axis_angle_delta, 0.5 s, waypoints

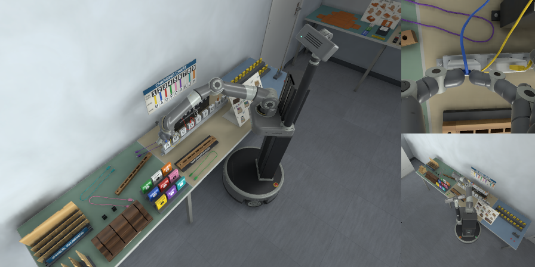R 778 175 132, 17 -29 -94, -70 -71 9, 5, tips 0 -17 159, 30 95 176, 0 11 161, -30 94 177. Base. Camera 493 1219 1442, 2 -65 -76, -100 -3 0

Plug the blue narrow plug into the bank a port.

position: -0.1 0.1 -1.6; rotation: 0.71 0.64 0.31 0.2; gripper: 0.0; thumb: 0.0 1.0 -0.6; index: 0.0 -0.1 0.0; middle: 0.0 -1.8 -1.1; ring: 0.0 0.0 0.0
base: 0.0 0.0 0.0
